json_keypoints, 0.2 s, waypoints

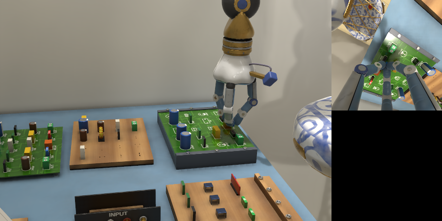R 360 -27 69, 1 0 -100, 100 7 1, 2, tips 0 -12 146, 7 4 145, -6 4 145. Base. Camera 604 848 455, -11 -92 -38, -99 11 1
{"arm": {"points": [358.0, -27.3, 189.1, 348.7, -27.8, 69.0, 370.7, -26.3, 69.3], "thumb": [0.0, -11.6, 146.5], "index": [6.6, 4.4, 144.8], "middle": [-6.2, 4.2, 145.0]}, "base": [0.0, 0.0, 0.000]}

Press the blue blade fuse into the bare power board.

{"arm": {"points": [353.7, -28.3, 182.2, 344.7, -29.0, 62.2, 364.6, -27.6, 62.3], "thumb": [0.0, -1.1, 141.0], "index": [4.6, -2.6, 142.3], "middle": [-5.2, -2.3, 142.5]}, "base": [-0.1, 0.1, 0.000]}
